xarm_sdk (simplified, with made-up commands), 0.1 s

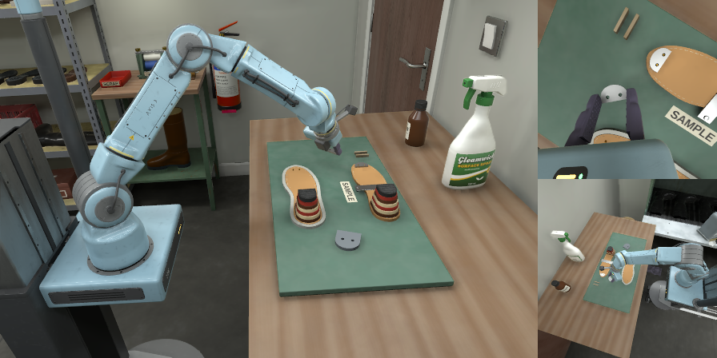R 659 204 75, 39 37 -84, 69 -73 0, 37. Base. Camera 456 -762 584, 0 85 -52, 100 -3 -4
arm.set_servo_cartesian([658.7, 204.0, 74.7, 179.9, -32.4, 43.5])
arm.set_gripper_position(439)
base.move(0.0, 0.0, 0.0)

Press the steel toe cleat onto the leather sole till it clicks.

arm.set_servo_cartesian([641.0, 194.9, 72.8, 180.2, -32.3, 53.0])
arm.set_gripper_position(333)
base.move(-0.1, 0.0, 0.0)
